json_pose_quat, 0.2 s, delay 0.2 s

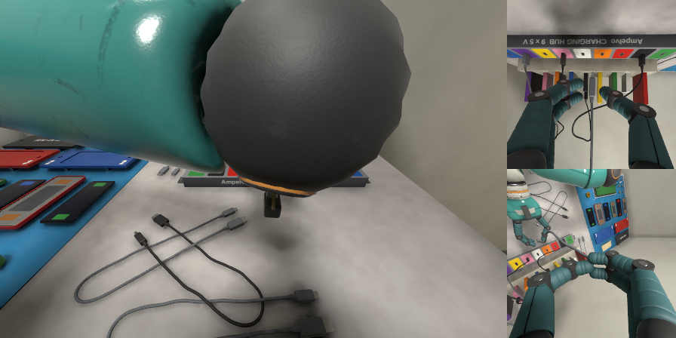R 504 -5 432, 0 64 -77, 23 75 62, 0, tips 0 -6 130, 12 3 131, -12 4 131. L 472 -26 123, 86 -4 -51, 6 100 3, 23, tips 0 20 145, 12 -20 147, -12 -20 147. Base. Head 0 33. Camera 197 0 260, 84 0 -54, 0 -100 0
{"right": {"position": [0.504, -0.005, 0.432], "rotation": [0.037, -0.110, -0.934, -0.338], "gripper": 0.000, "thumb": [0.000, -0.006, 0.130], "index": [0.012, 0.003, 0.131], "middle": [-0.012, 0.004, 0.131]}, "left": {"position": [0.472, -0.026, 0.123], "rotation": [0.494, 0.033, 0.869, -0.004], "gripper": 0.023, "thumb": [0.000, 0.020, 0.145], "index": [0.012, -0.020, 0.147], "middle": [-0.012, -0.020, 0.147]}, "base": [0.000, 0.000, 0.000], "head": [-0.001, 0.576]}

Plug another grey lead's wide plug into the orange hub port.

{"right": {"thumb": [0.000, 0.002, 0.124], "index": [0.012, -0.002, 0.127], "middle": [-0.012, -0.003, 0.127]}, "left": {"position": [0.476, -0.026, 0.123], "gripper": 0.010, "thumb": [0.000, 0.014, 0.145], "index": [0.012, -0.012, 0.147], "middle": [-0.012, -0.013, 0.147]}, "head": [-0.002, 0.575]}
